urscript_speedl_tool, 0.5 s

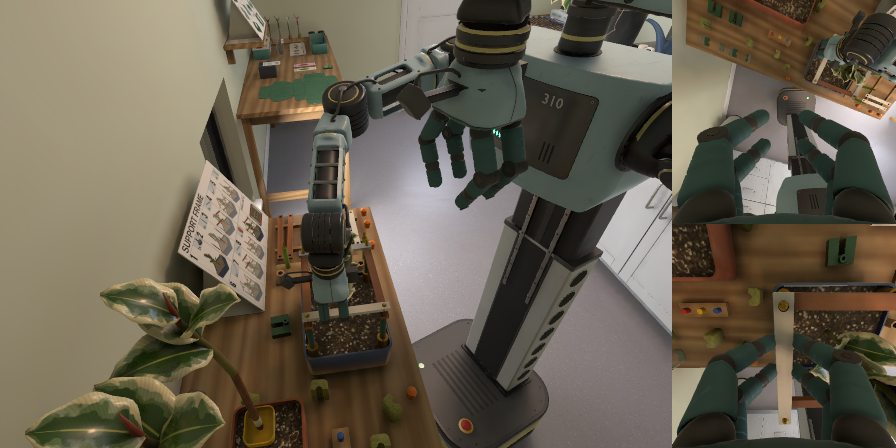R -41 617 445, 1 100 1, -12 0 99, 11, tips 19 -14 130, 19 14 130, -19 14 130, -19 -14 130. L 130 240 345, 0 100 0, -45 0 89, 30, tips 19 23 131, 19 -23 131, -19 -23 131, -19 23 131. Base. Camera 834, -4 65 76, 100 6 0

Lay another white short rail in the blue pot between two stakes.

speedl(in_tool([0.001, -0.001, 0.025, 0.00, 0.00, 0.00]), a=5) # right
rq_move(255) # right
set_thumb([0.000, 0.000, 0.000]) # right
set_index([0.000, 0.000, 0.000]) # right
set_middle([0.000, 0.000, 0.000]) # right
set_ring([0.000, 0.000, 0.000]) # right
speedl(in_tool([0.000, 0.000, 0.000, 0.00, 0.00, 0.00]), a=5) # left
rq_move(187) # left
set_thumb([0.000, 0.000, 0.000]) # left
set_index([0.000, 0.000, 0.000]) # left
set_middle([0.000, 0.000, 0.000]) # left
set_ring([0.000, 0.000, 0.000]) # left
set_base([0.000, 0.000, 0.000])
